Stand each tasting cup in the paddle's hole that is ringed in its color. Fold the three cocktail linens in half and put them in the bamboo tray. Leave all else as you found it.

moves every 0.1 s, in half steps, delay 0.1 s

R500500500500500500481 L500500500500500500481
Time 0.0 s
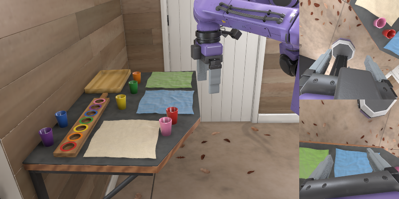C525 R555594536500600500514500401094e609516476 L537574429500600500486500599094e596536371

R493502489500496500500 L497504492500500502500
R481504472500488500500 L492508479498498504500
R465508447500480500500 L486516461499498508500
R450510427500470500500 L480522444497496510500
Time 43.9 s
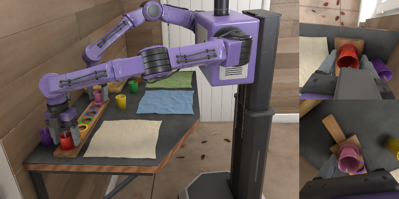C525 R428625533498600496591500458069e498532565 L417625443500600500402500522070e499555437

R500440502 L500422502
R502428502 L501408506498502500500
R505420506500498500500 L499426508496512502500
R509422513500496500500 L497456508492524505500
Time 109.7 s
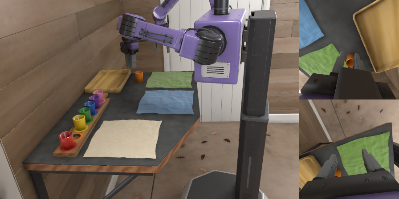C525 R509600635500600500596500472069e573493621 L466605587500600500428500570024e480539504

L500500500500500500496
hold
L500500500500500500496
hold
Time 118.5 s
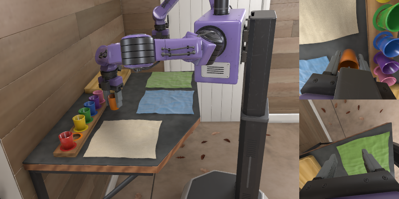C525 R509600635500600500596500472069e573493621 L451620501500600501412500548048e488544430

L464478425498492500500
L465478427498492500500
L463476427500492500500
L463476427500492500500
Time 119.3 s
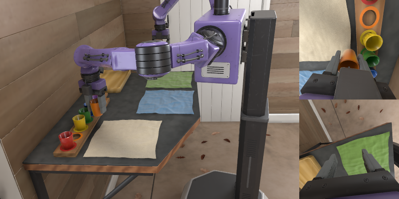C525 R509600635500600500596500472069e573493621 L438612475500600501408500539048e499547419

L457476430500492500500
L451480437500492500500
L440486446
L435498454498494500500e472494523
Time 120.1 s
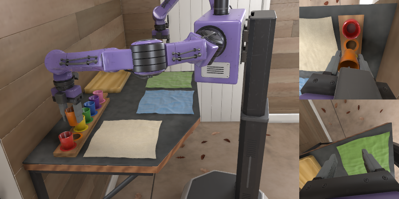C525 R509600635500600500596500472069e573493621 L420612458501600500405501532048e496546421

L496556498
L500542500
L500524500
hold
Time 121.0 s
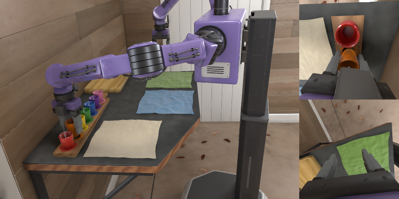C525 R509600635500600500596500472069e573493621 L419622457500600500405500532048e493548423

L502510500
L502512500
L502514502
L502514502
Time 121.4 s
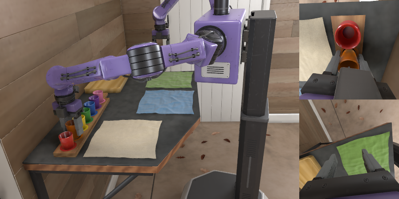C525 R509600635500600500596500472069e573493621 L419624457500600500405500532048e493549423

L500512502
L500510500
L500508500
hold
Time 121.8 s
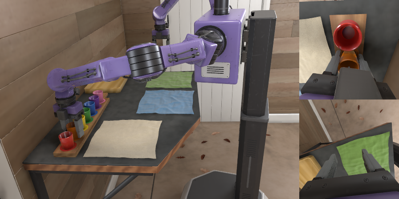C525 R509600635500600500596500472069e573493621 L419626457500600500405500532048e493549424

hold
hold
L500500500500500500520
hold
hold
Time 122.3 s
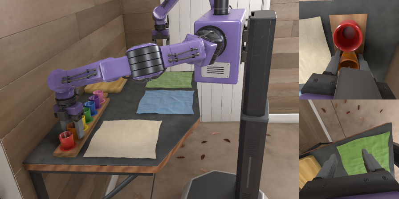C525 R509600635500600500596500472069e573493621 L419627457500600500405500532048e493550424

hold
hold
hold
R502502498 L500478500500498500503
R506506495 L500452500
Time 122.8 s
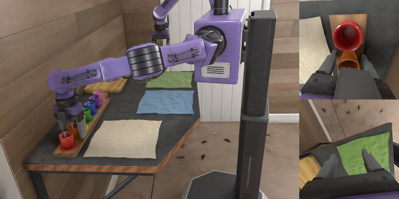C525 R509600635500600500596500472069e573493621 L419627457500600500405500532068e493550424

R509508493500498500500 L502420502
R513510493 L507406507
R513512491500496500500 L525422534
R513514491 L546450560500498500500
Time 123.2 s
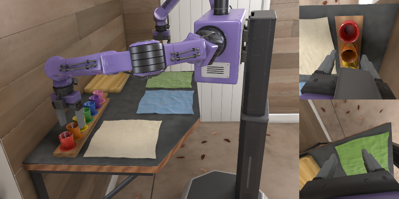C525 R511602633500600500596500473069e573492621 L420614458500600500405500531071e494547422

R513514491500496500500 L565480582
R513514491 L569494588
R513512491500496500500 L571502591500498500500
R513514491 L571504591500496500500
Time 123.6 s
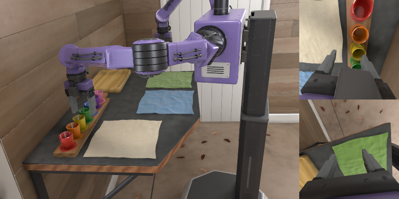C525 R513604632500600500597500475069e573492621 L430610471500600500405500530071e497546421

R513514491500496500500 L572504593
R511514491 L572504593502496500500
R513514491 L570504594
R513512491500498500500 L569504592502496498500
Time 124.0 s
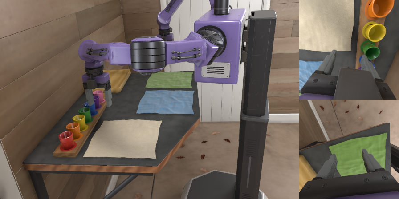C525 R515607630500600500597500477069e573492620 L443610487499600500404499528071e495544422

R513512491500496500500 L571504591
R513512491 L571504591500496498500e468490537
R513514491 L571504591
R513514491500498500500 L571504591502496500500
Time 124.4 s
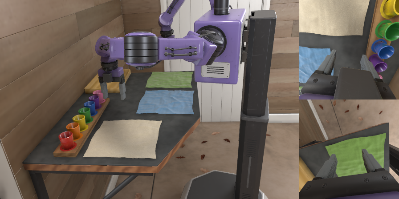C525 R517609629500600500598500478069e573492620 L453611501500600500404500527071e491542427

R513514489500496500500 L571504591
R511512489 L572504593502496500500
R511514491500496500500 L572504593
R511514493 L570502594
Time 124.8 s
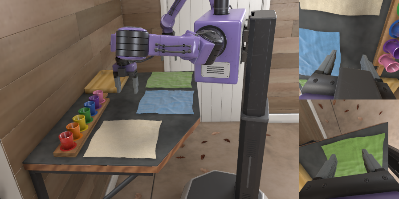C525 R519611626500600500598500480069e573492620 L468612519500600500403500524071e484540437

R511516493498496500500 L569504592502498500500
R509516493 L569504592502496500500
R509518493 L571504591
R508518495 L572502593500496500500
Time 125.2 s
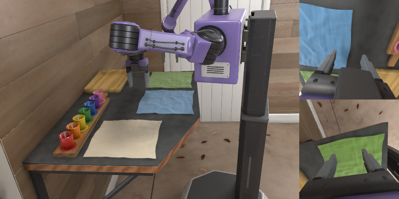C525 R521614625500600500598500482069e572492620 L478612533500600500403500523071e478538452

R506518495 L570504594e480504604
R504520498 L570504594502496500500e486510604
R502520498 L569504592e492512601
R502520498 L569502592502496500500e501508606
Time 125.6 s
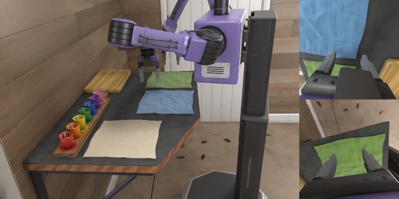C525 R522617625500600500598500482069e570493620 L491613549499600499402499521071e474538470

R500520498 L569502592e507510608
R500520500 L572504593
R500520500 L570506594502496500500
R500520500 L567510590
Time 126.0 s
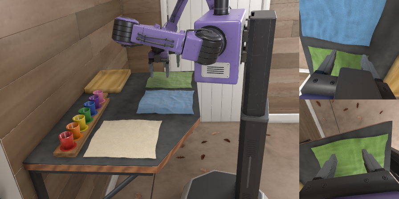C525 R522621624500600500598500482069e566494621 L505614567499600500402499519071e475539489

R500518500 L551530571
R500516500 L535552547
R500512500 L514562523
R500510498 L505554508
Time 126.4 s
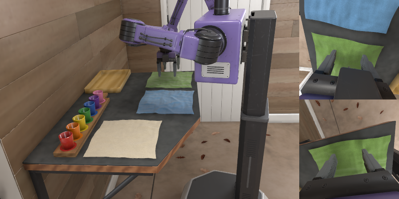C525 R522624625500600500598500482069e563496621 L514620579499600500402499518071e479543504

L498534502
R500502500 L498516500500500500500
hold
hold
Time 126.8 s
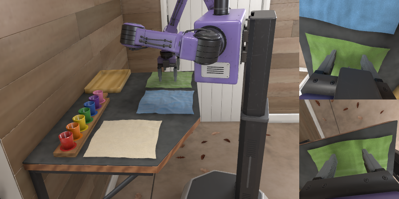C525 R522625624500600500598500482069e562496621 L514625579499600500402499517071e479547506

hold
R500506498 L500504500
R500512498 L500510498
R500520498 L500518498
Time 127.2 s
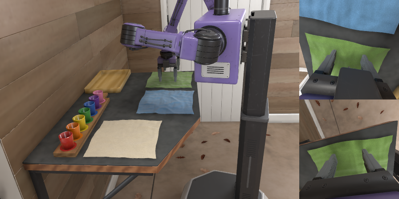C525 R522626624500600500598500482069e562497621 L514626579499600500402499517071e479547506

R500524500 L500524500
R500526498 L500528500
R500526498 L500528500
R500522498502498500500 L500522498
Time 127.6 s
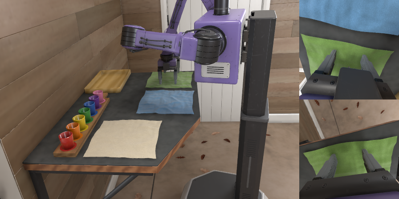C525 R522630624500600500598500482069e558499622 L514630579499600500402499517071e479549507

R500516500 L500516498
R500508500
hold
L500500500500500498500
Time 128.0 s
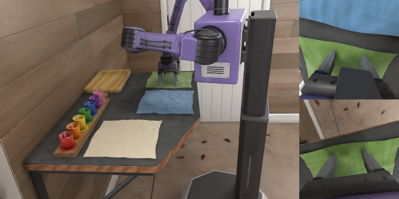C525 R522633624500600501599500483069e554500621 L514633579499600500402499517071e479551507

hold
hold
R500504500500500500493 L500502500500500500493
hold
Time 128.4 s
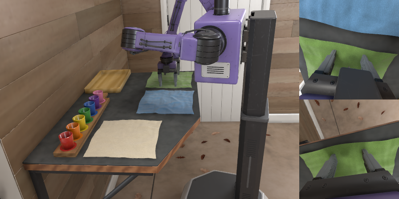C525 R522633624500600501599500483069e554500621 L514633579500600500402500517071e479551507

R500504500500500500493 L502502500500500500493
hold
R500504500500500500493 L500502500500500500493
hold
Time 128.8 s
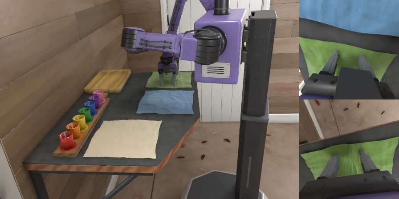C525 R522633624500600501599500483057e554500621 L514633579500600500402500517057e479551507

R500504500500500500497 L500502500500500500497
hold
R500504500500500500497
hold
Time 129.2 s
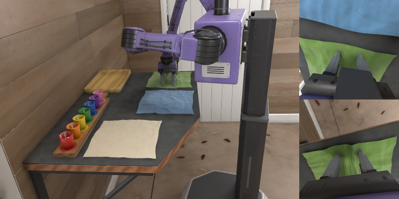C525 R522633624500600501599500483046e554500621 L514633579500600500402500517048e479551507

hold
R500504500498500500493 L500502500500500500493
hold
R498504500500500500493 L500502500500500500493
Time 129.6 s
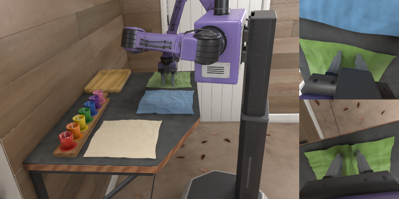C525 R522633624500600500599500483039e554500621 L514633579500600500402500517041e479551507

hold
R498504500500500500493 L498502500500500500493
hold
R500504502500500500497 L498502502500500500497
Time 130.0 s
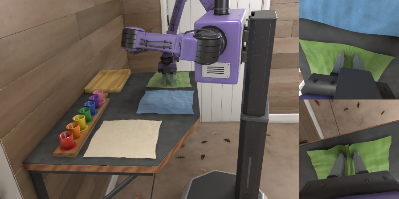C525 R522633624500600500599500483026e554500621 L514633579500600500402500517027e479551507

hold
hold
hold
hold
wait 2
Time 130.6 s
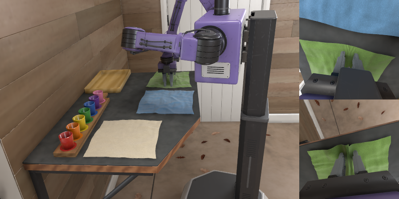C525 R522633624500600501599500483024e554500621 L514633579500600500402500517024e479551507

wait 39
R500504500500500500493 L500502500500500500493
hold
R500504500500500500493 L498502500500500500493
hold
R500504502500500500496 L498502500500500500495
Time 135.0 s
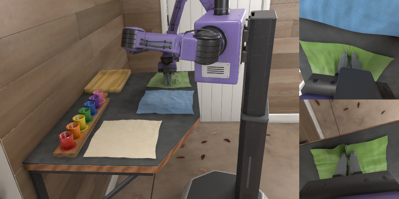C525 R522633624500600501599500483010e554500621 L514633579500600500402500517013e479551507

hold
R500504502500500500497 L500502502500500500497
hold
hold
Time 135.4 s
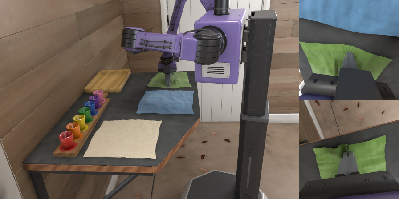C525 R522633624500600500599500483002e554500621 L514633579500600500402500517000e479551507

hold
hold
R500504502500500500504
hold
hold
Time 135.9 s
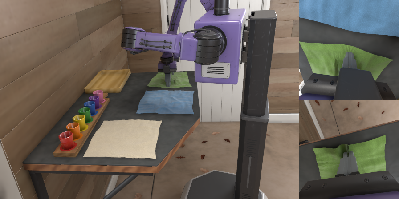C525 R522633624500600501599500483002e554500621 L514633579500600500402500517000e479551507

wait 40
L500500502500500500540
L500498502500500500540
L502494504500500500540
L502492504502500500534
L502490504
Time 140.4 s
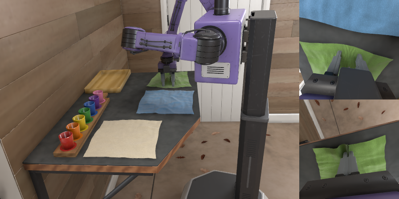C525 R522633624500600500599500483002e554500621 L514632579500600500401500517043e480551507

hold
hold
hold
hold
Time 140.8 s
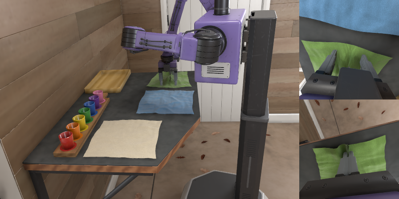C525 R522633624500600500599500483002e554500621 L514631579500600501402500517068e479551507

hold
L500502502498502498500
L500506502
L500510500
L500512500
L500512500
